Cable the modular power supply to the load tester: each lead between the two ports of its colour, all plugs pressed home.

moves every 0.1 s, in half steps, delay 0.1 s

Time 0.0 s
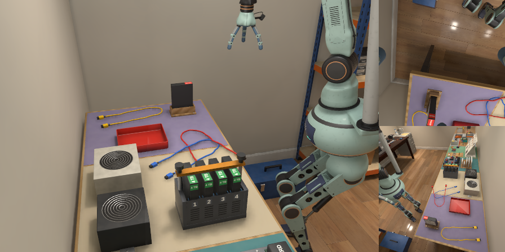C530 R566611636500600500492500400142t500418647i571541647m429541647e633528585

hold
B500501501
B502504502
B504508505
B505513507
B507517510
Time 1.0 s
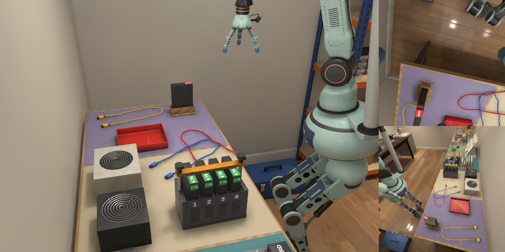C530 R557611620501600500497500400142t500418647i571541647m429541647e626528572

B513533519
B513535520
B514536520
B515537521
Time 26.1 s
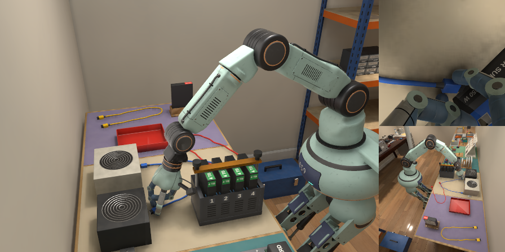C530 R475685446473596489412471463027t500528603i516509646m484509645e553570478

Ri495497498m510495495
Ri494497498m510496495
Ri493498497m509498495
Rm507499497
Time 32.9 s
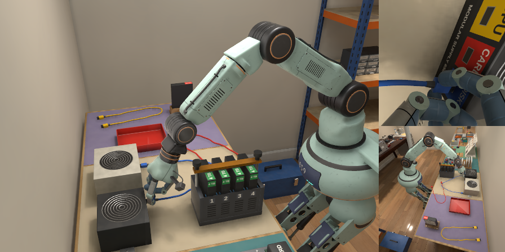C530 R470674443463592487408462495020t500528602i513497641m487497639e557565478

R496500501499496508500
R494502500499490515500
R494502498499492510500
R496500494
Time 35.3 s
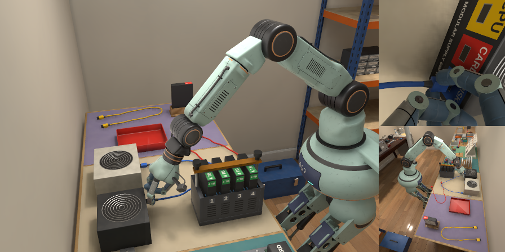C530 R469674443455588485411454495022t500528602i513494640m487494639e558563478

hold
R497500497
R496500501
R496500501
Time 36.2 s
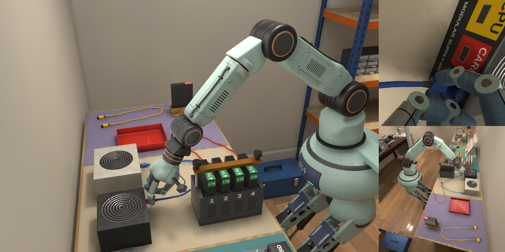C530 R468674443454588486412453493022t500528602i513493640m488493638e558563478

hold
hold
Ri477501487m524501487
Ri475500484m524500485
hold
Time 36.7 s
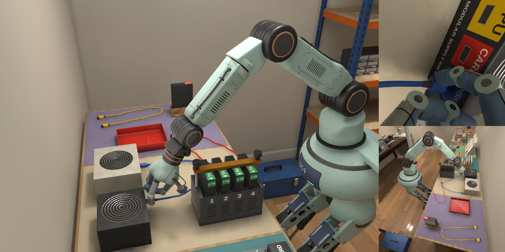C530 R468674443454588487412453491022t500528602i513493640m488493638e557564478

hold
Ri475501485
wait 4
R492500497
R489500496499500502500
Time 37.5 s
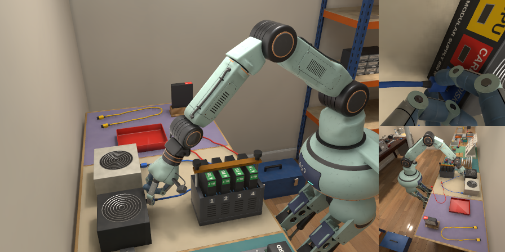C530 R468674443454588487412452491023t500528602i513492639m487492637e557564478

R490500492
R492500491
R492500491
hold
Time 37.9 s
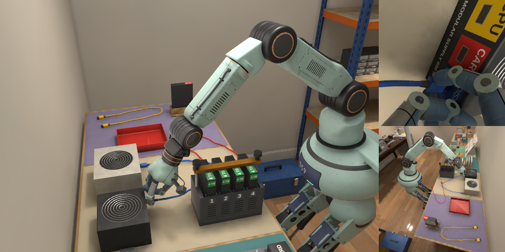C530 R467674442453587487413452491024t500528602i512491638m487490637e557564478

R492500497
R491500501
hold
hold
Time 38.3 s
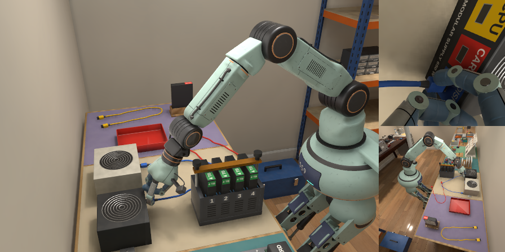C530 R467674442453587487413452491024t500528602i513491638m487490637e557564478

Ri483507497m519507497
Ri475502484m526503485
hold
Ri475502484
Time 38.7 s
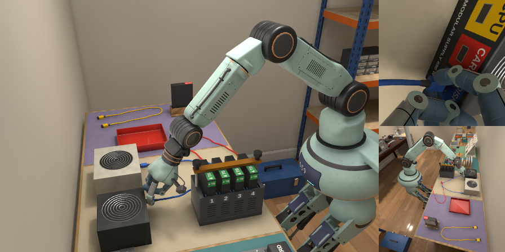C530 R467674443453587487413452491024t500528602i513491638m487490637e557564478

Rm525503485
hold
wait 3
R488500498
R484500497
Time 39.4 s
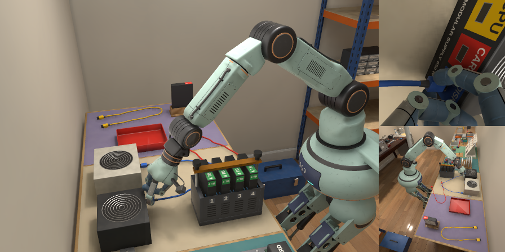C530 R467674443453587487413452491025t500528602i513490637m488489636e557564478

hold
hold
hold
hold
R484502497
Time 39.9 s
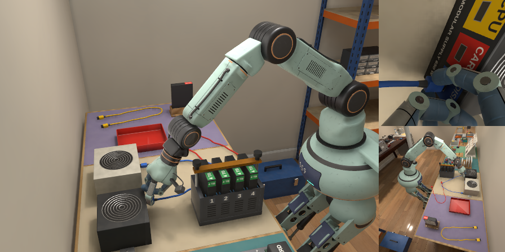C530 R466674442453587487413452491026t500528602i513489637m487488635e557565478

R482502496
hold
R487500496
hold
hold
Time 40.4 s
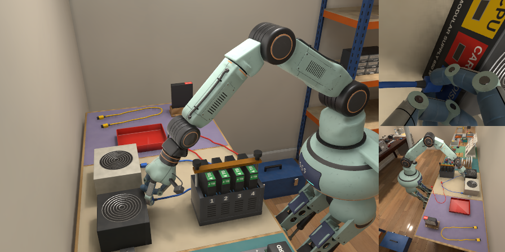C530 R466674442453587486413452491027t500528602i513487636m487488635e556565478

R496500499
R504500499
hold
R500500500
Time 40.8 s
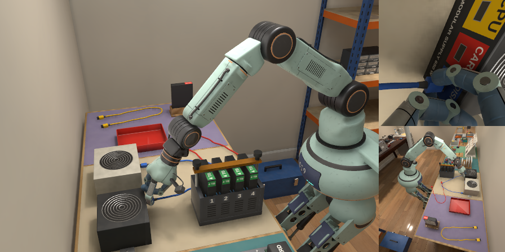C530 R466674442453587487413452491024t500528602i513489637m487491637e557564478

R498500499
hold
Ri496503500m503503500
Ri513507501m487507501
Ri511507498m489507498
Ri511506498m489506498
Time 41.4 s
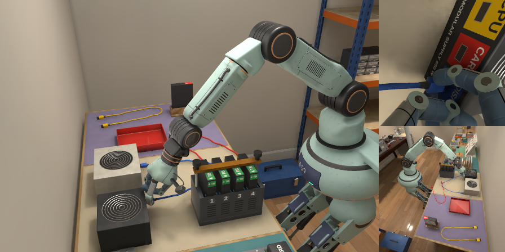C530 R467674442453587487413452491027t500528602i516491637m483495637e557564478

Ri512509499m485508501
Ri515513504m490505503
Ri519518508m494503503
Ri519521509m499500502
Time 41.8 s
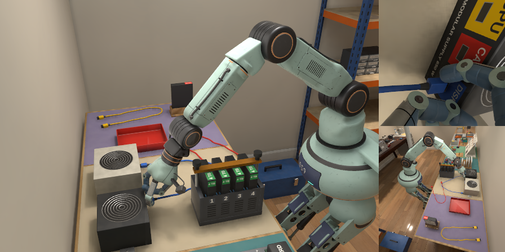C530 R467674443453587486413452491041t500528602i526494633m469502638e557564478

Ri517524508
Ri513526508m501499501
Ri509526507
Ri505525507
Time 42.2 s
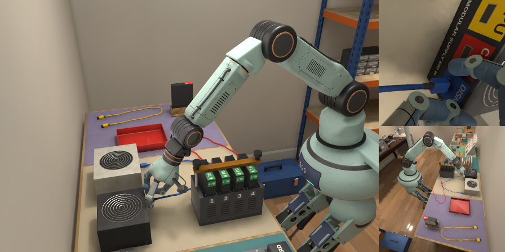C530 R468675443453587486413451490045t500528602i533499639m469502640e557564478

Ri502524507
R487498494i500522507
R494498498504504495500i499522506
R502500501508500490500i499520504
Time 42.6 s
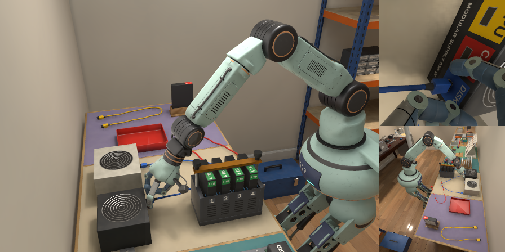C530 R469674443453587486413451489044t500528602i531502643m469501640e558563478

R508500503508498488500i498515501
R513500504508498488500i499507497
R516500503508498488500i501497494
R516500503508498490500i505484492
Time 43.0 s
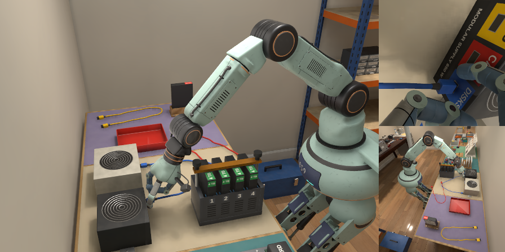C530 R471674444460591490410459483045t500528602i530513643m469501640e558563478

R510500501i497492500m504505504
Ri493501505m507508505
Ri488508506m508508505
Ri493507505m506506503
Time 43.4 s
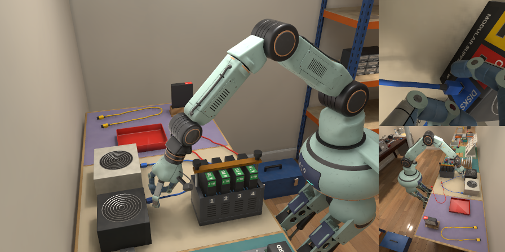C530 R473674444463593492409462481040t500528602i528506643m473507644e558563477

R502500501i496505503
R509502505501498498500m502502501
R515504507501496498500i499501501
R511502506
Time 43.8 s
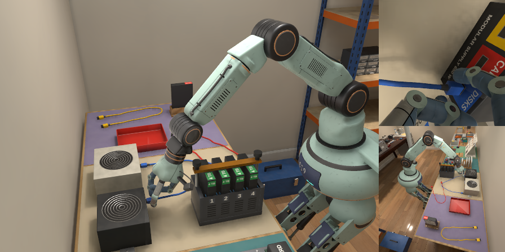C530 R475675445464593492409463480036t500528602i522512646m478512646e559562478

Ri499500500
hold
hold
Ri485492498m514492499
Rm515492498
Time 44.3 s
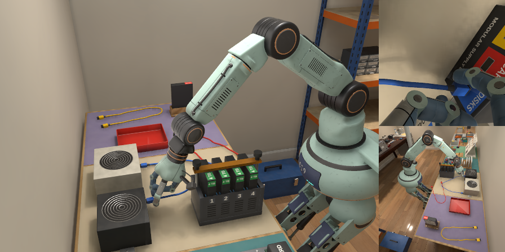C530 R476675445464593492409463480035t500528602i521512647m478512646e559562478

Ri484491497m516491497
Ri489494496m511494496
Ri485492493m516492493
Ri482491491m519492491
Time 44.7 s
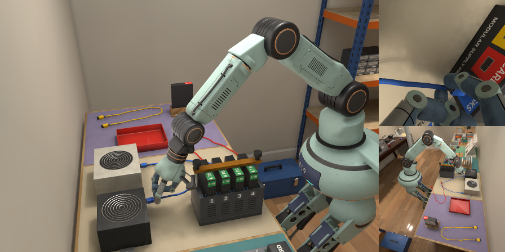C530 R475675445464593492409463480018t500528602i510505646m489505646e559562478

Ri483492491
Ri483494491m518494491
Rm517495491
hold
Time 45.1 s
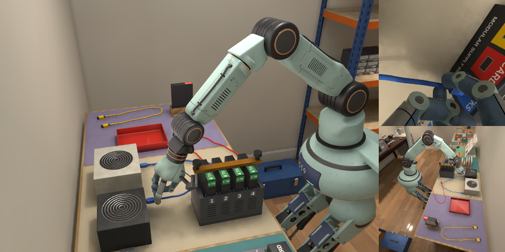C530 R475675445464593491409463480016t500528602i510502647m490502647e559562478

hold
R503502497
R503502492499500502500
R498500493
R493500496501500503500
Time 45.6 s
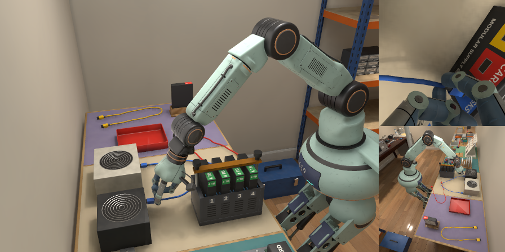C530 R475675444463593491410462480016t500528602i510501647m490501647e559562477

R489500496501500504500
R486500497
R484498497
R482498496499500504500
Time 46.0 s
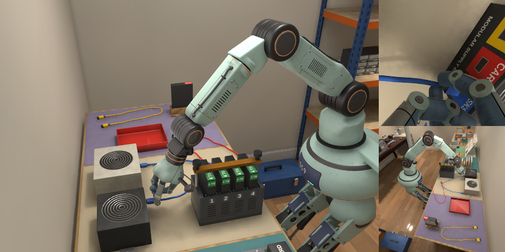C530 R473675444462592492410461480017t500528602i510496645m490495645e558563477

R480498496
R480498496499498504500
R483498494
R487498496499500504500
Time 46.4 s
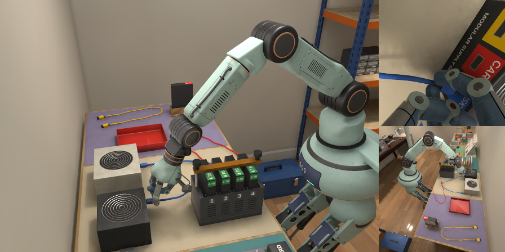C530 R471675443461591491411460479019t500528602i509492644m490492644e558564477

R489498496
hold
hold
R486496497
R482494496
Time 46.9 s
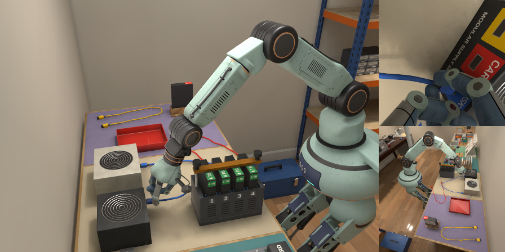C530 R471675443460591491411459480020t500528602i509491643m490491644e558564477

R480494496499500504500
R480496496498500506500
hold
R484498497
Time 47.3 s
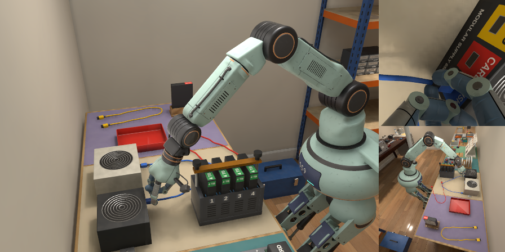C530 R470674443459591491412458480021t500528602i510490643m490490643e557564477

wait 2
R484498497
R482498496498500506500
R480498496
R480498496498500506500
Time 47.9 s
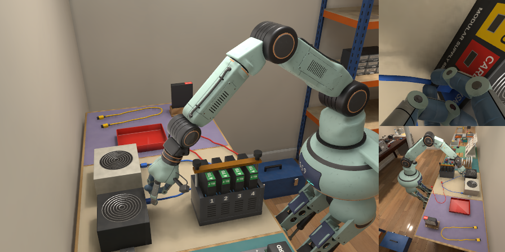C530 R469674443458590491412457480023t500528602i510488642m490488642e557564477

R480498496
hold
R491498497498500499500
R500500500499500496500
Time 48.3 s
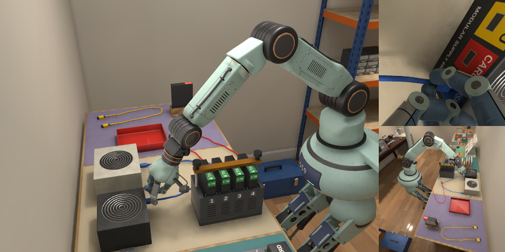C530 R469674443457590490412456480024t500528602i510487642m490487642e557564477

R506500502501500496500
R512500502501500496500
R514502503501500496500
R516502503501500496500
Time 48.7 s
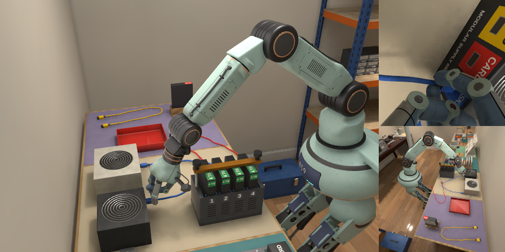C530 R472674443461591491411460480016t500528602i509496645m490496645e558563477

R511502504
hold
R504500501
hold
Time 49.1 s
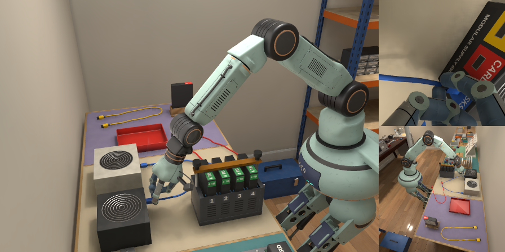C530 R473674444462592491410461480015t500528602i510501647m490501647e559562477

Ri502502499m498502499
Ri512506499m488506499
Ri512506499m488506499
Ri512506498m488506498
Ri508507500m492507500
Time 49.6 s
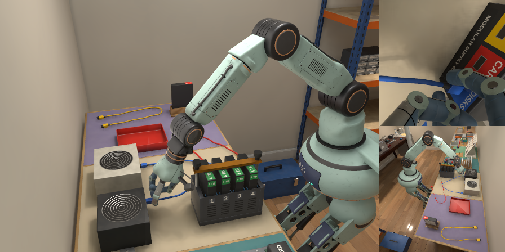C530 R474674444462592491410461480031t500528602i520507645m480507645e559562477

Ri503505501m497505501
Ri499504502m500504502
Rm502502501
hold
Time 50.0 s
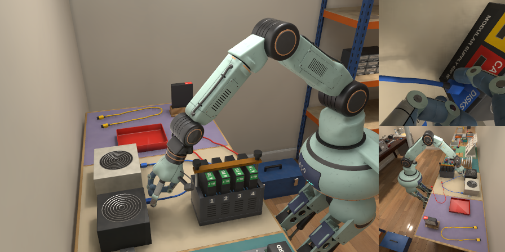C530 R474674444462592491410461480037t500528602i522512647m477512647e559562477

hold
R502472501
R501442503
R501418509501498498500
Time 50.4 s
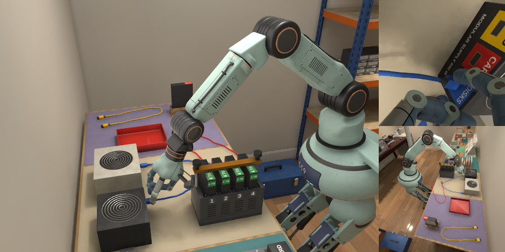C530 R474668444462592491410461480036t500528602i522512647m478513647e561559479

R497412522
R487432557501498498500
R478464590501496496500
R475486607501496496500
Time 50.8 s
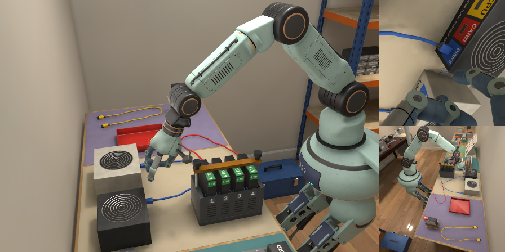C530 R471654456464593491410462477036t500528602i522512647m478513647e565552486

R474496609501496498500
R476500610501498498500
R475500612503498497500
R476502610503496497500
